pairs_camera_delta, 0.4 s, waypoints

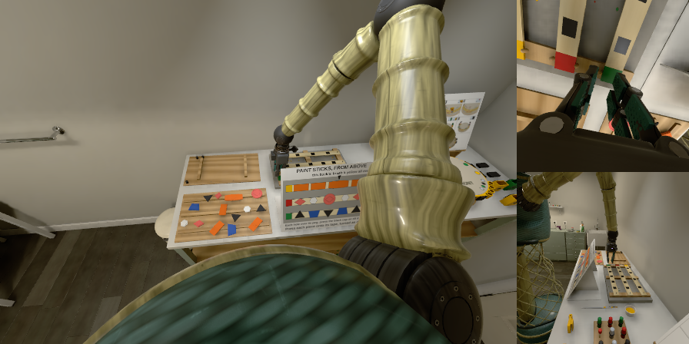R 108 -7 964, 0 65 76, 10 75 -65, 26. Base. Head -27 50. Camera 818, 0 -65 -76

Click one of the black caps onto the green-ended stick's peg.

position x=-147 y=+4 z=-5 rotation rx=+0.1 ry=-0.3 rz=+0.3
